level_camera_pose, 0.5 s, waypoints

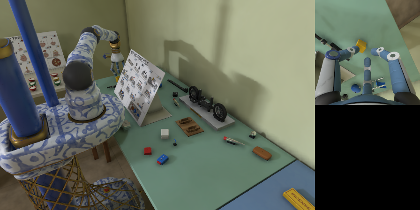R -290 613 1387, 1 100 0, 65 -1 76, 28, tips 0 -31 146, 15 9 146, -15 8 146. Base. Camera 674, -2 54 84, 100 3 0
R427653597501600500565499576028t500500500i500500500m500500500 B500500500

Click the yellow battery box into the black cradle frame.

R427653597501600500565499576035t500490500m501500500
